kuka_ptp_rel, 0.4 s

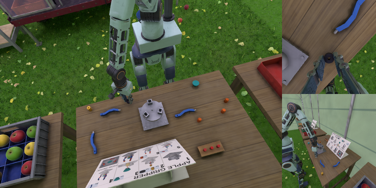R joints 27 37 -14 121 22 24 -21, 347 -258 907, 0 0 -100, -60 -80 0, 27. Torso joints 452. Base. Camera 812 -188 1725, -51 2 -86, 24 96 -12

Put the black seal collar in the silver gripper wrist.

PTP_REL {A1 -0.84, A2 -1.76, A3 -0.99, A4 0.20, A5 -0.84, A6 1.62, A7 0.77}
GRIP(0.0)
